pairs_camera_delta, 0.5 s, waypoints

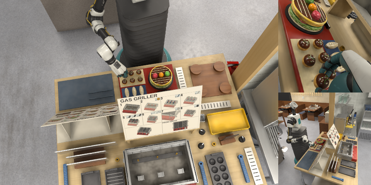R -113 -125 1640, 2 37 93, 79 56 -24, 28, tips 15 24 124, 24 67 126, 6 67 125, -10 43 56, -22 42 51. Base. Camera 1538, -2 -37 -93

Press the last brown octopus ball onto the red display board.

position x=+8 y=-2 z=+3 rotation rx=+0.2 ry=-0.6 rz=-1.7 grip=-15 thumb thumb_x=+1 thumb_y=+17 thumb_z=-4 index index_x=-1 index_y=-9 index_z=-2 middle middle_x=+0 middle_y=-8 middle_z=-3 ring ring_x=+0 ring_y=+0 ring_z=+0 little little_x=+0 little_y=+0 little_z=+0 | base forward=+0 left=+0 turn_left=+0.0
